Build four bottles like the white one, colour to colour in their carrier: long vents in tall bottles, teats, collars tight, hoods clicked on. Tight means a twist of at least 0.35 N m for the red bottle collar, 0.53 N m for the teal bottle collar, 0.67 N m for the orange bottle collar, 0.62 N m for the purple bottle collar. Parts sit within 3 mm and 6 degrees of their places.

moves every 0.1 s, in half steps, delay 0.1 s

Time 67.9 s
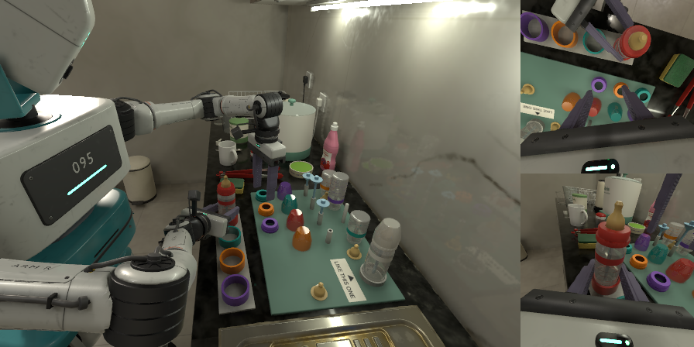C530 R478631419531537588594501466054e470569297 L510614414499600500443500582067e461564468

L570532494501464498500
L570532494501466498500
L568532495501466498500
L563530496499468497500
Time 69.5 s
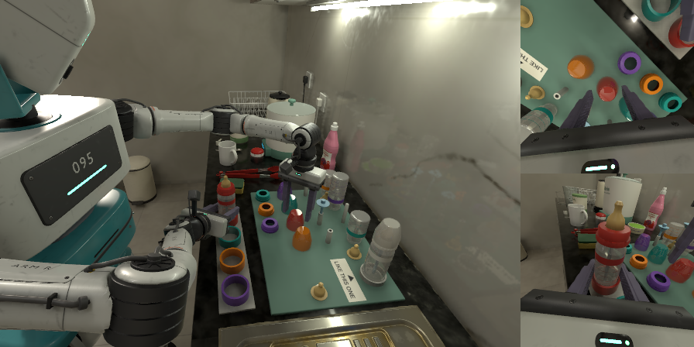C530 R478631419531537588594501466054e470569297 L533634412499600500416500554067e471571454

L500536500
L500528500
L500514500
hold
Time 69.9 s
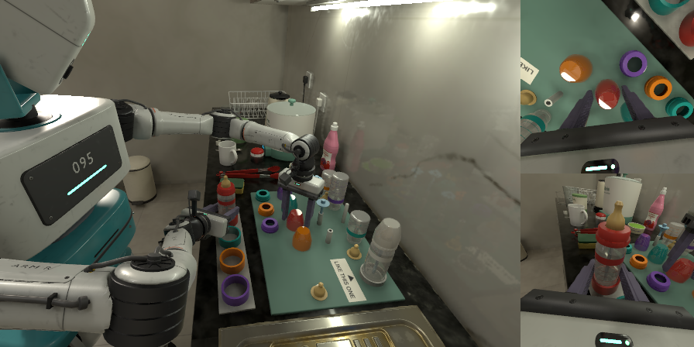C530 R478631419531537588594501466054e470569297 L533640411500600500416500554067e471573454

hold
L500500500500500500497
L500500500500500500496
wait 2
L500500500500500500497
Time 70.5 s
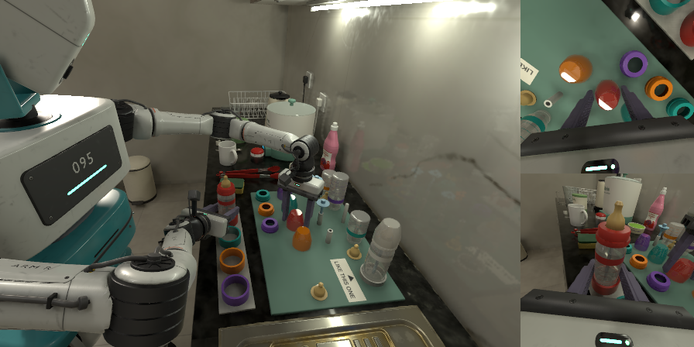C530 R478631419531537588594501466054e470569297 L533640411500600500416500554063e471573454

hold
L502500501500500500497
hold
L500500500500500500497
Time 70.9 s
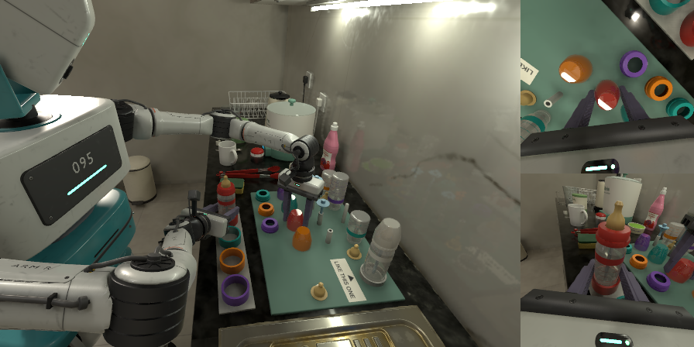C530 R478631419531537588594501466054e470569297 L533640412500600500416500554057e471573454

hold
L500498500
L500484500
L497466501
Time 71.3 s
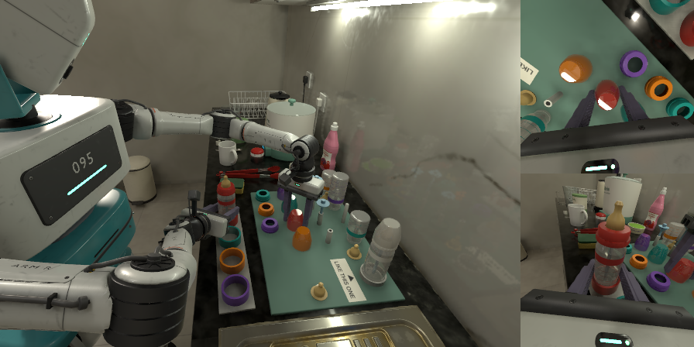C530 R478631419531537588594501466054e470569297 L533639412500600500416500554055e471573454

L481444503
L462428502
L441426504
L427430507
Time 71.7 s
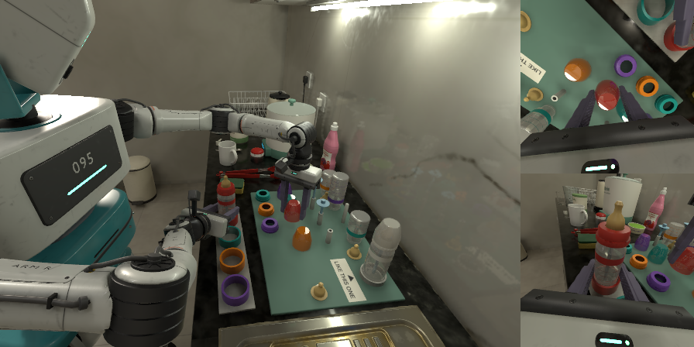C530 R478631419531537588594501466054e470569297 L527626412500600500416500554055e468568460

L420432508
L418432507
L418432507e466466537
Re501498498 L420432508e465456535
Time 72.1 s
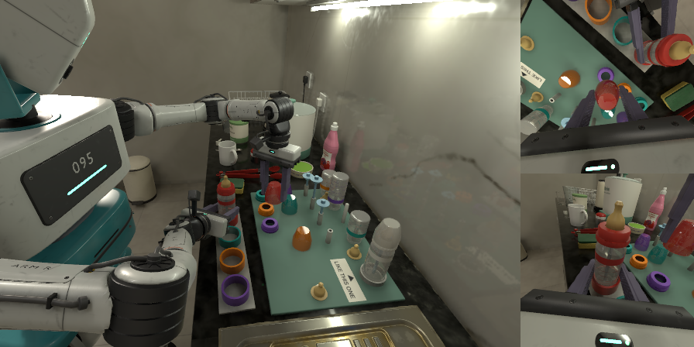C530 R478631419531537588594501466054e470569297 L510611414501600500416501554055e460562469

Re500502500 L418432507e464454532
L418432507e463458529
L419432505e468466523
L421438506e467464520
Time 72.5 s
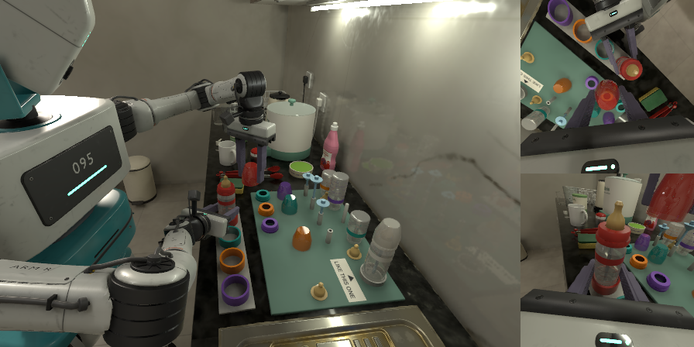C530 R478631419531537588594501466054e470569296 L492596415501600500416501554055e452553476

L427466507
L438498505
L463532503
L487554499
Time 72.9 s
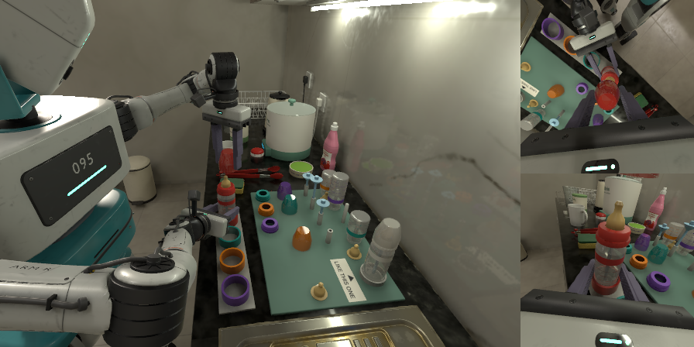C530 R478631419531537588594501466054e470569296 L477591417501600500416501554055e445551480

L498552499
L500538500
L500520500
hold
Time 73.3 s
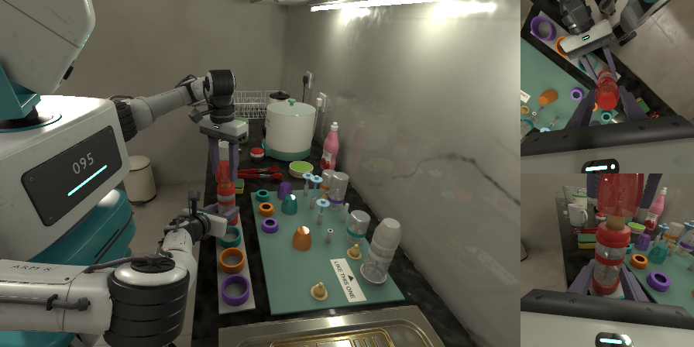C530 R478631419531537588594501466054e470569296 L477601417500600500416500554055e444554481

hold
L502500501
L502502501
L500512500
L501520498501498498500
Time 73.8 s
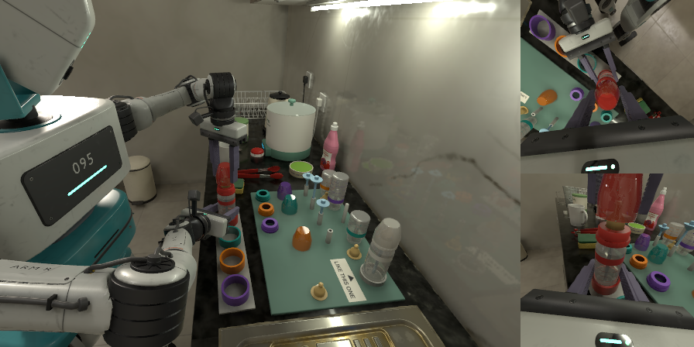C530 R478631419531537588594501466054e470569296 L477602417500600500416500554055e443554481

L501516498501494498500
L502508501501488498500
L502504501500478500500
L500502500500468500500
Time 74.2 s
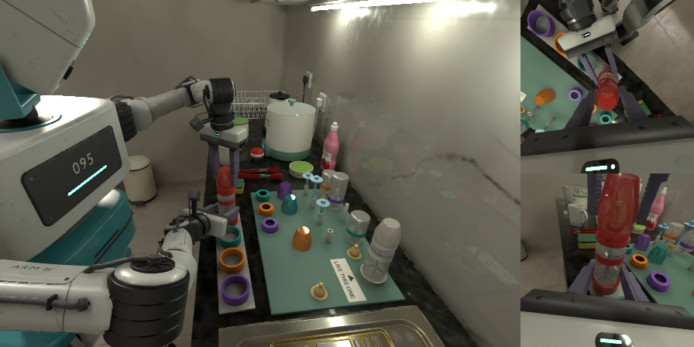C530 R478631419531537588594501466054e470569296 L477605417501600501412500548055e443555481

L500502500500464500500
L500502500500464500500
L500502500500464500500
L500502500500462500500
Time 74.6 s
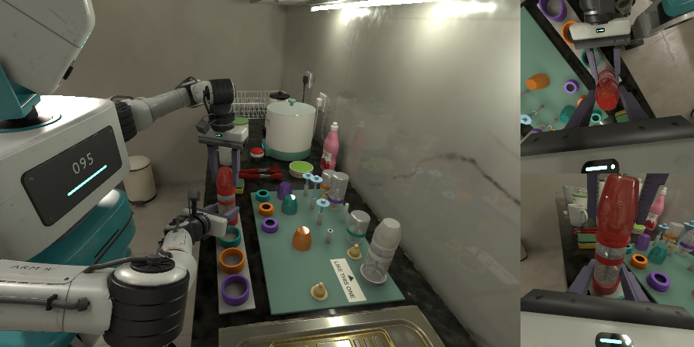C530 R478631419531537588594501466054e470569296 L477605417500600501403500523055e443555481

L500502500500462500500
L500502500500464500500
L500504500500466500500e497496501
L500504500500466500500
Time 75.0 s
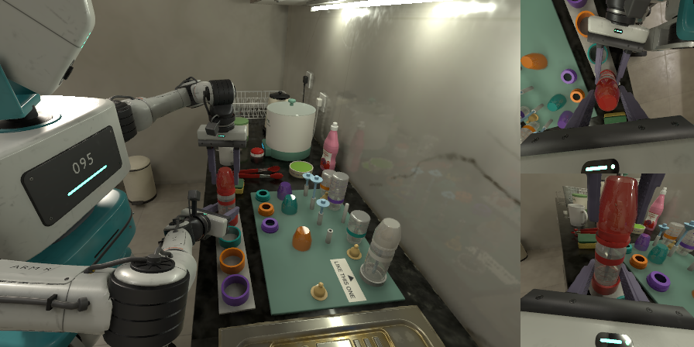C530 R478631419531537588594501466054e470569296 L477605416500600501400500495055e443555481

L500502500500474500500
L500502500500484500511
L500502500500492500500
hold
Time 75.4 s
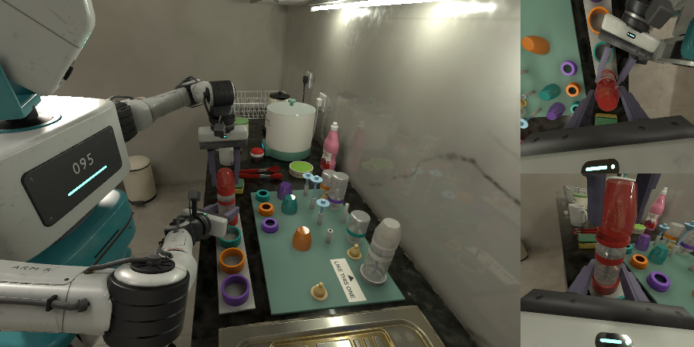C530 R478631419531537588594501467054e470569296 L477606416500600501402500478056e443555481

hold
hold
hold
hold
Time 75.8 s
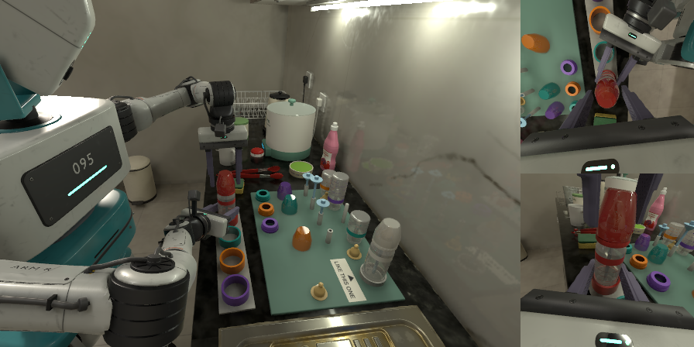C530 R478631419531537588594501466054e470569296 L477606416500600501403500477066e443555481

hold
L502490501
L500478500
L500464500
L500454500
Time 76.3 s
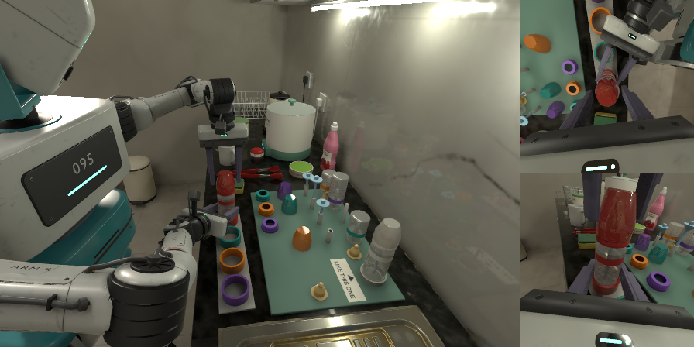C530 R478631419531537588594501466054e470569296 L477603416500600501403500477066e444554481

L500458500
L500472500
hold
L500498500
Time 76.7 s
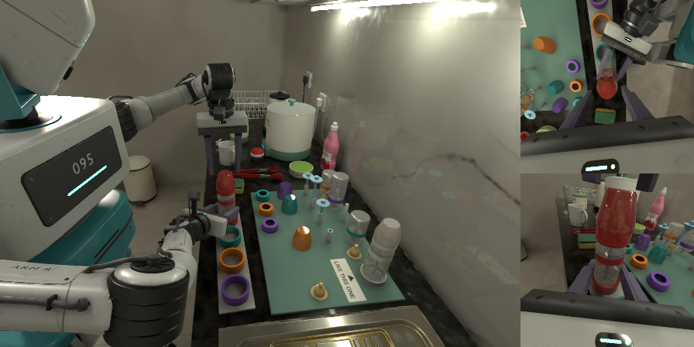C530 R478631419531537588594501466054e470569296 L477595416500600501403500477066e445552480

hold
L499500502500500500460
L499500502500500500460
L500500500500500500460
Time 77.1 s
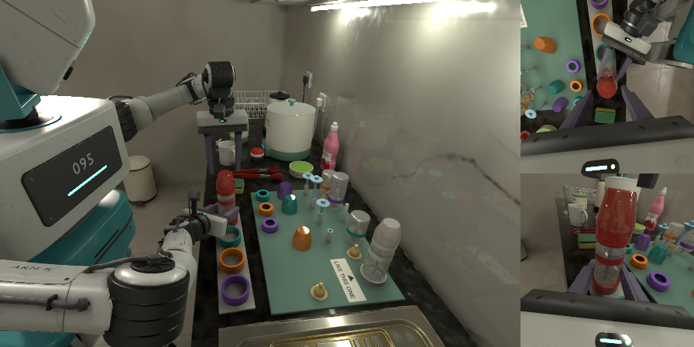C530 R478631419531537588594501466054e470569296 L477595417500600501403500477066e445552480

hold
hold
L502500501500500500467
hold
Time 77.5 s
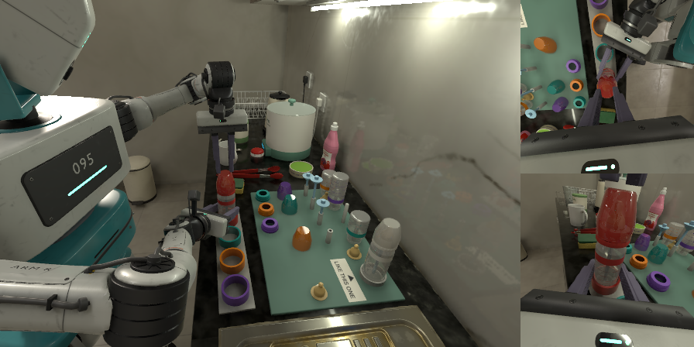C530 R478631419531537588594501466054e470569296 L477595417500600501403500477026e445552480

hold
hold
hold
L500504500
L500510500
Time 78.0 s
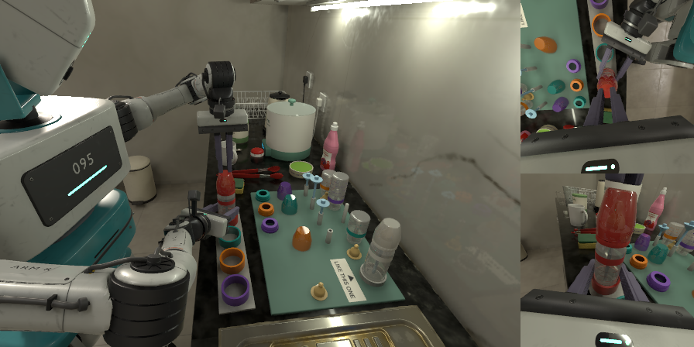C530 R478631419531537588594501466054e470569296 L477595417500600501403500477014e445552480

L500516500
L500518500
L500520500
L500526500
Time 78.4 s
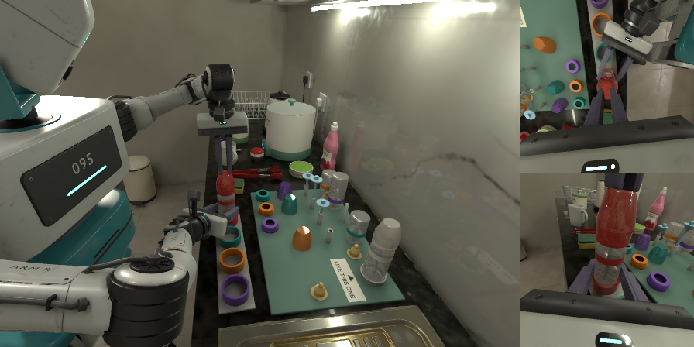C530 R478631419531537588594501466054e470569296 L477596416501600501403501477014e445552480

L499530502
hold
hold
R502502501
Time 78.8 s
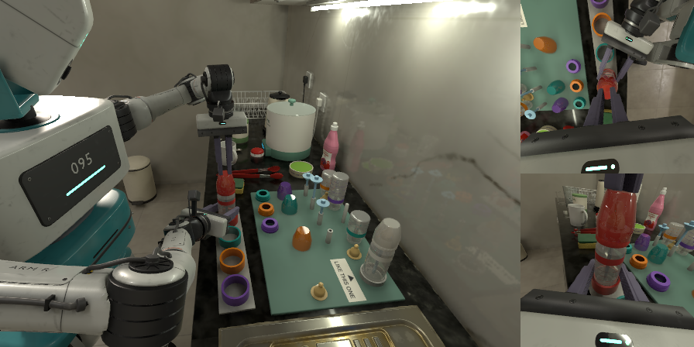C530 R478631419531537588594501466054e470569296 L477597416501600501403501477014e445553480

hold
L500528500
hold
R502502501500500500520 L500522500
L500508500
L502484501499496502500
L504450500496486500500
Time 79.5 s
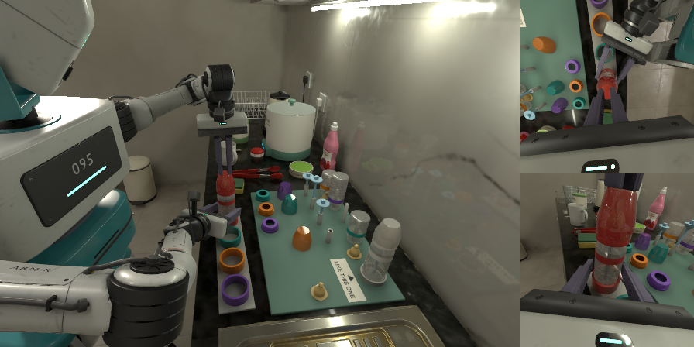C530 R478632419531537587594501466074e470569296 L477596417500600501403500476014e445552480

L516438494493478497510
L545468487493470492500
R500498496 L573502485492466490520
R495492482 L586518484492466488500
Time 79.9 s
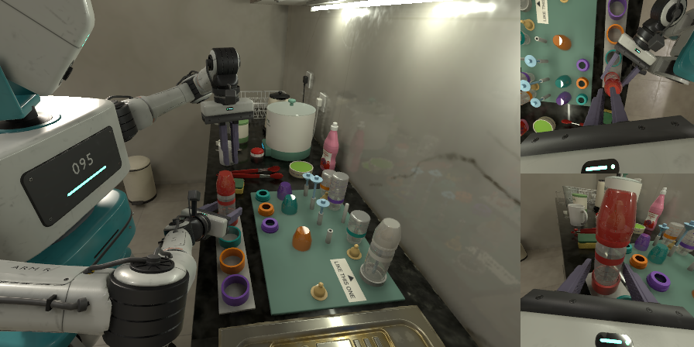C530 R478631419531537588594501466074e470569296 L486588414505600495410502456014e449551478

R488484464501502503500 L590522481492466488531
R482474448507504508500 L590524481493466486500e525502483
R485466441515508511500 L591526482493466486540e526502481
R499462443519512515500 L593524483493466486525e530502476
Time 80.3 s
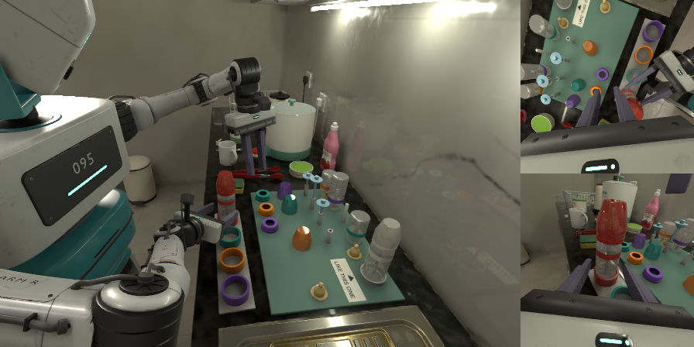C530 R475626409532534588593507463074e470569284 L506593410515599492425507434053e455552474

R516462450524516520503 L592524485493466486514
R528462453525516522500 L591524484493466486500
R533462451525516522500 L591524484493466486500
R537462451526516520500 L591522482493466486500
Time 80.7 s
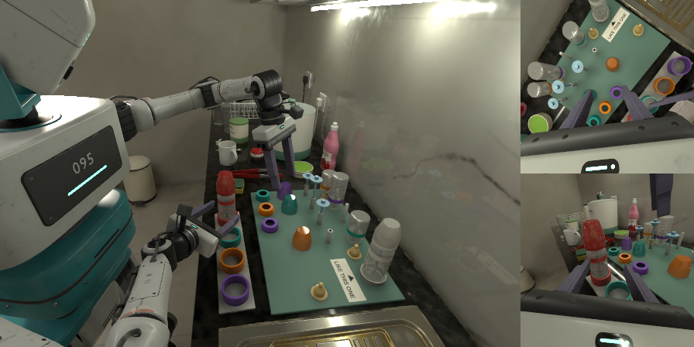C530 R480617398539523589585529456077e465576267 L526598407526596493445509417067e462553467

R537462453526516520500 L591524484493466486500
R537462451525516522500 L592524485493466486500
R537462451525516522500 L592524486492466488500
R537464451526518520503 L591522484493466486500
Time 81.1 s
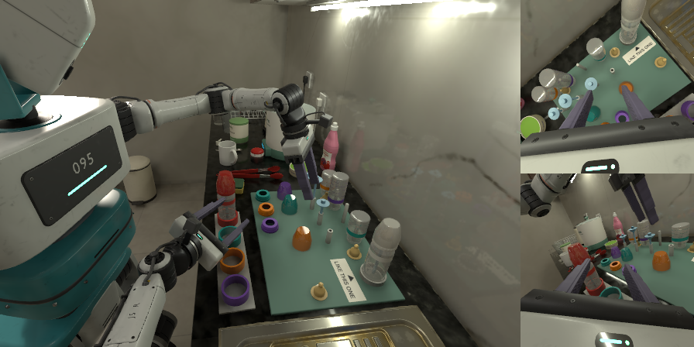C530 R488609387547514587572551453077e456583254 L545603403535593496469507405067e470556458

R536462450526518520500 L591522484493466486500
R537462451526516520500 L590524486493466486500
R537462451526516520500e468514468 L590524486493466486500
R538464449526518520500 L587522487493466486500
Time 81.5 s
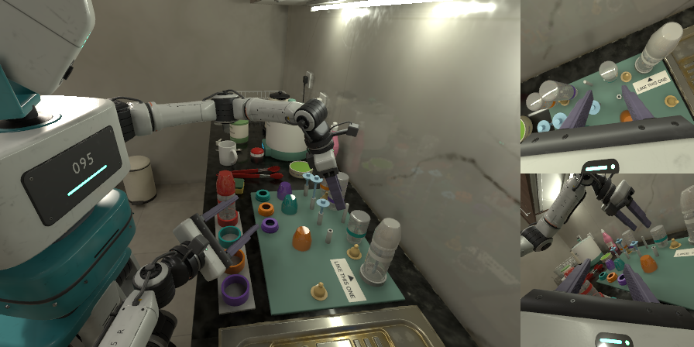C530 R496600376556505583557570457080e448587246 L565609400544590501495504400067e478558446

R538464449526518520500 L577518489495470487500
R536464450525516522500 L557512491496480489500
R536464450525516522500 L534508493498488495500
R538464449526516520500 L514502498499494497500
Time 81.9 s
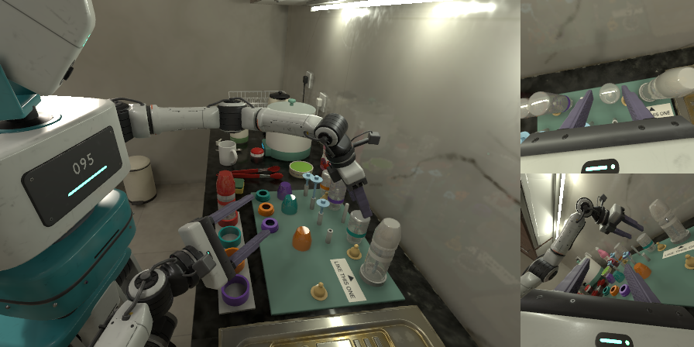C530 R504592364566500575539586466080e442588241 L577612398548587506512500401067e482560434

R538464449526516520500
R536464448524518520500
R536466448523518521500
R536466448525516522500
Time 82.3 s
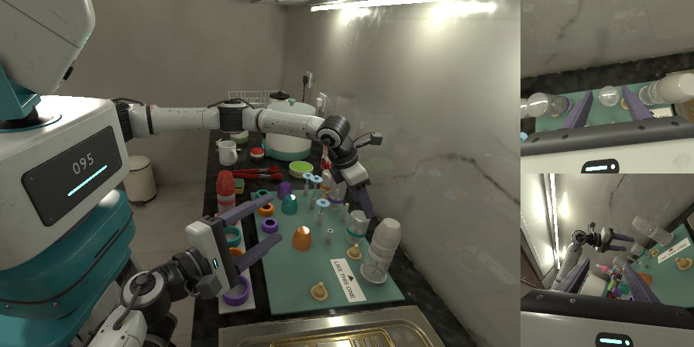C530 R512585353575498566520596479080e439587237 L578611398549587506513500401067e482560434

R536464448526516520500
R536468448524516520500e494482489
R532472458520514518500
R523480469514512513500
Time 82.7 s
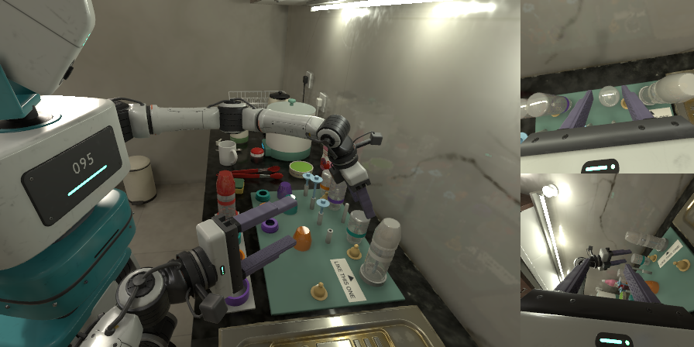C530 R520577342582499557504600496080e437584234 L578611398549587506513500401067e482560434

R514488480509508509500
hold
hold
hold
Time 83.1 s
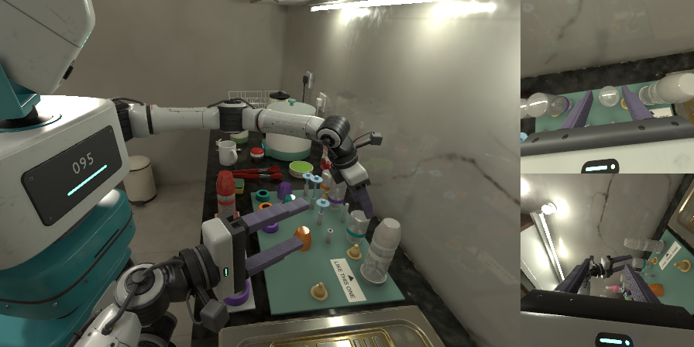C530 R522576339584500554500600500080e437583233 L578612398549587506513500401067e482560434

hold
L501514498
R500500500 L501528498
L501542498
L500548500
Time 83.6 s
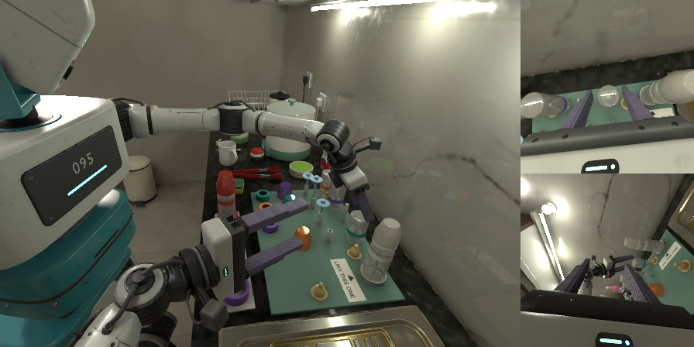C530 R522576340584500554500600500080e437583234 L578617397549587506513500401067e482562434

L500544500
L500534500
L501516498
hold
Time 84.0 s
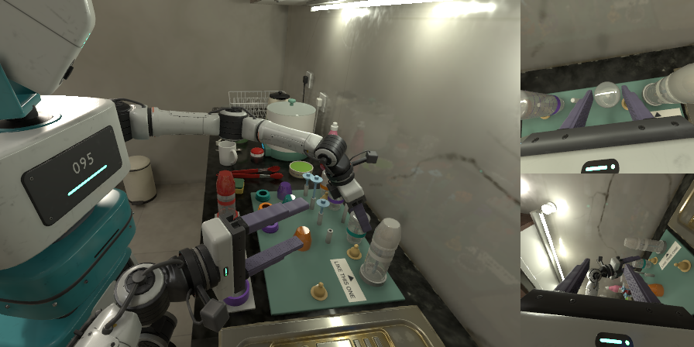C530 R522576340584500554500600500080e437583234 L578624397549587506513500401067e482565434

hold
L499500502500500500486
hold
hold
hold
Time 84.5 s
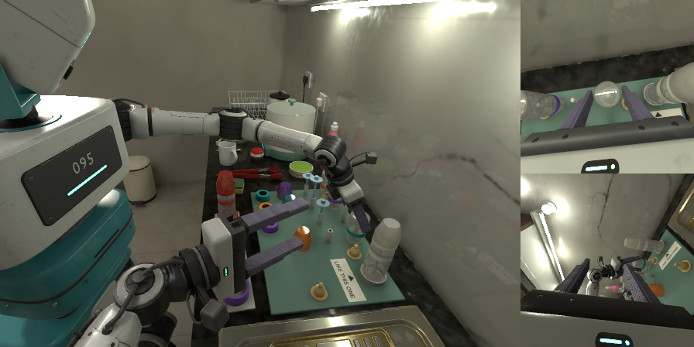C530 R522576339584500554500600500080e437583233 L578624397549587506513500401055e482565434

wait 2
L500492500
L500476500
L501452498
L501426498
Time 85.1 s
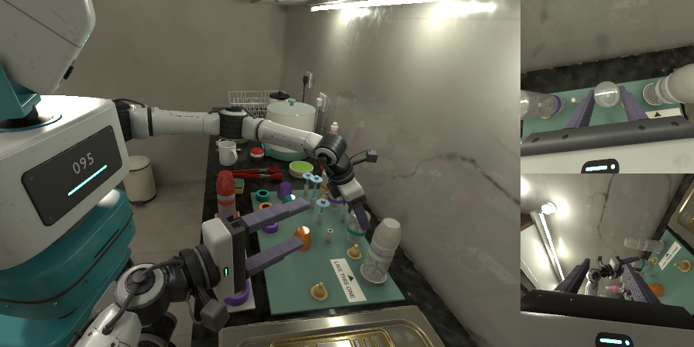C530 R522576340584500554500600500080e437583233 L578621397549587507513500401055e482563434

L501414498496500500500
L499416497489498500500
L493434492481494503500
L482458481472492503500
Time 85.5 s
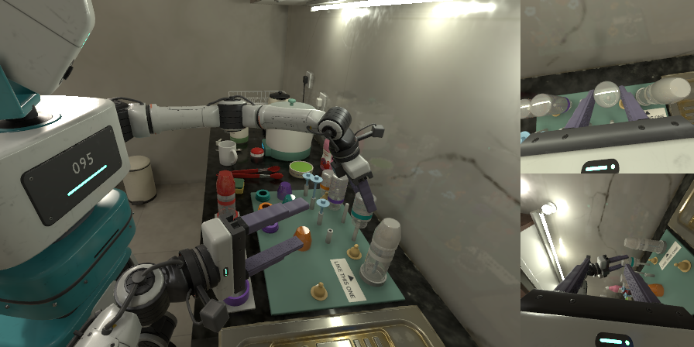C530 R522576339584500554500600500080e437583233 L578603397549587502514494401055e482556435

L473474472466490502500
L467484466465490504500
L464484462465490504500e485508539
L464484462465490504500
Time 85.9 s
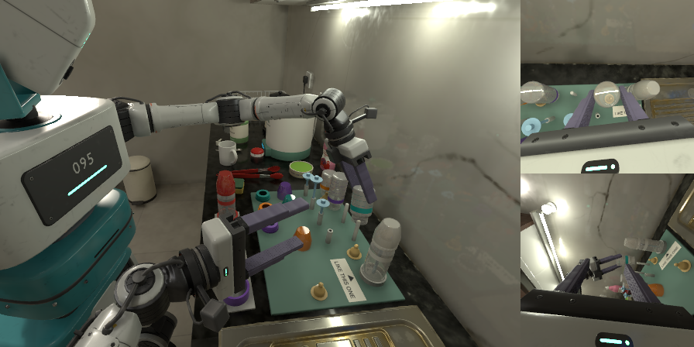C530 R522576340584500554500600500080e437583233 L572597390547587484522471407055e479557443

L464484464465490504500
L464484464463492503500
L464482464464492501500
L465482465466490502500
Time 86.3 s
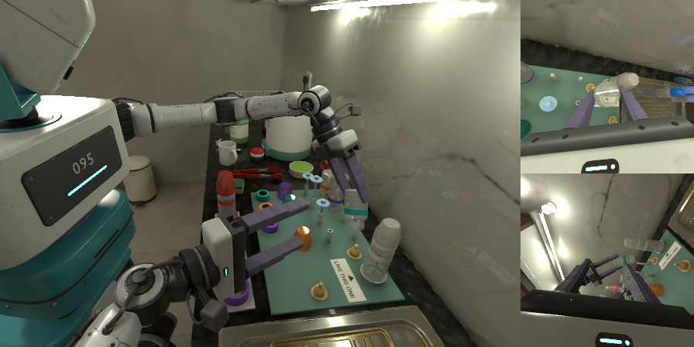C530 R522576339584500554500600500080e437583233 L564593382547581464529448420055e475562452

L465482465465490504500
L464482462463492503500
L465480465463492503500
L465480465465490504500
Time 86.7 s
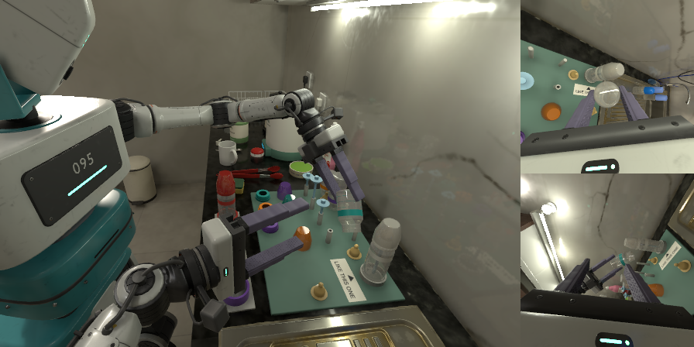C530 R522576339584500554500600500080e437583233 L556589374549570448536429439055e469567458

L465480465465490504500
L465480465466492502500
L466480467464492501500
L466480467463492503500
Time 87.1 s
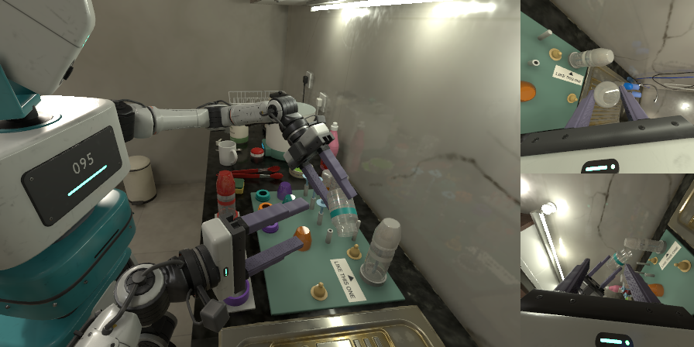C530 R522576339584500554500600500080e437583233 L548585367552555435542417462055e464572464

L466478467465492504500
L465478467465490504500
L466480469466490502500
L467480470466492502500
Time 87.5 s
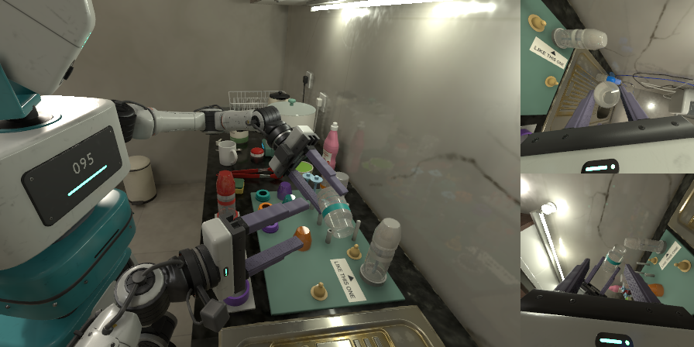C530 R522576339584500554500600500080e437583233 L540580360556538426546412489055e459577467

L474482475471492502500e484520506
L481488483479494502500
L489492491488498501500
L495498496
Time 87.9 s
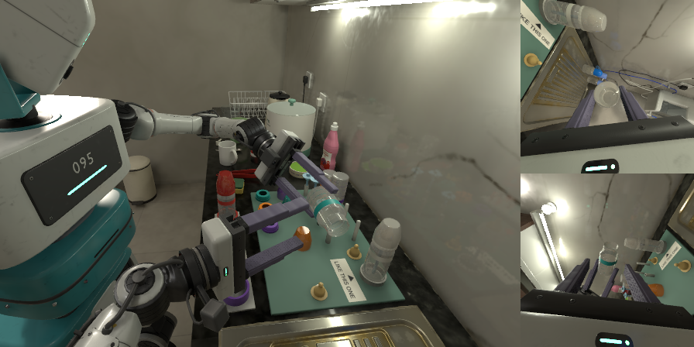C530 R522576339584500554500600500080e437583233 L535577355559524423547412508055e456580468

hold
hold
hold
R510500507
R521500516
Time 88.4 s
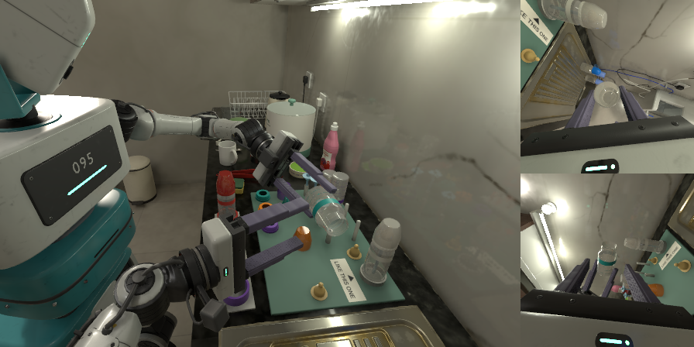C530 R522576340584500554500600500080e438583234 L535577355559524423547412509055e456580468

R535500525
R545500531
R549502533
R546502529
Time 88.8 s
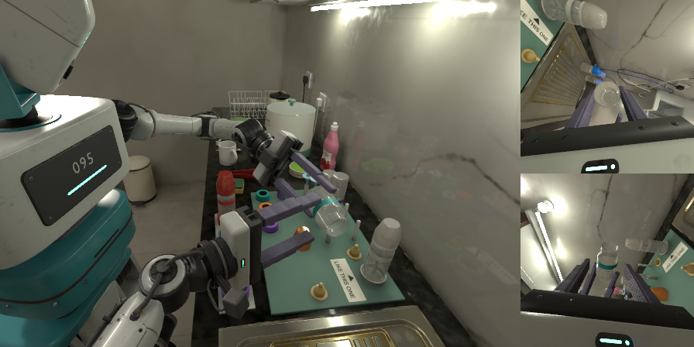C530 R530576346584500554500600500080e445584241 L535577355559524423547412509055e456580468

R538500524
R526498516
R512500508
R504500502
